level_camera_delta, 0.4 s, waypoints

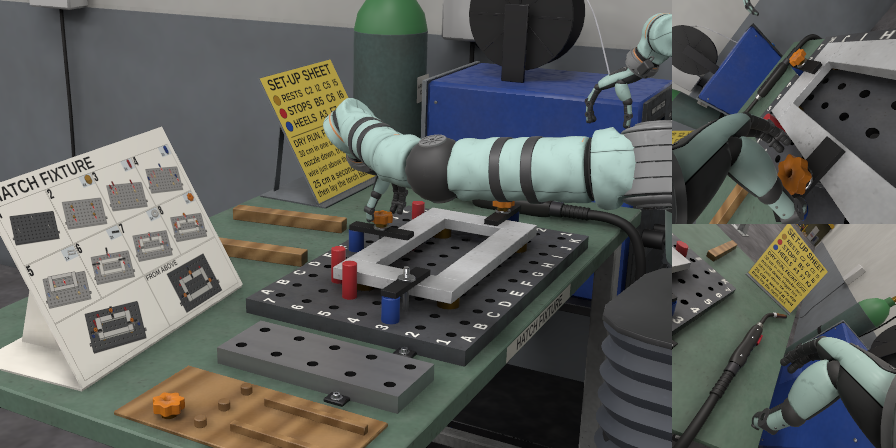R 541 436 1965, 0 100 0, -74 0 67, 64, tips 13 1 104, 18 78 105, 3 77 105. L 93 545 1704, 1 100 2, -56 3 -83, 58, tips 2 1 100, 20 -69 105, 5 -69 105. Base. Camera 623, 0 32 95, 100 0 0

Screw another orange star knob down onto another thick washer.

R502501502500500500500t500499500i500500500 L502500502500500500481t512487503i500501500m500500500 B500499499
